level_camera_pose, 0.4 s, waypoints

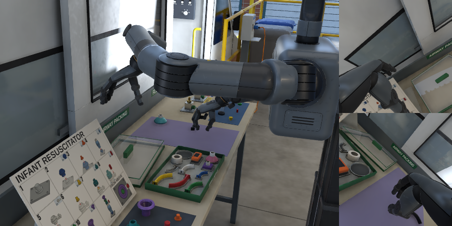R 172 695 1609, -10 99 3, -99 -10 12, 27, tips 17 25 124, 25 68 125, 6 68 125, -13 40 67. L -142 442 1235, 0 100 0, 97 0 -23, 96, tips 17 13 122, 29 -106 123, 6 -107 125, -18 -107 121. Camera 1624, 1 37 93, 100 -3 0
R543674652490599503401490512027t500500500i500500500m500500500r500500500 L464611559500600500597500477096t500500500i500500500m500500500r500500500

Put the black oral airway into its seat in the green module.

R536678693490599507417488555026t500499500i500499500
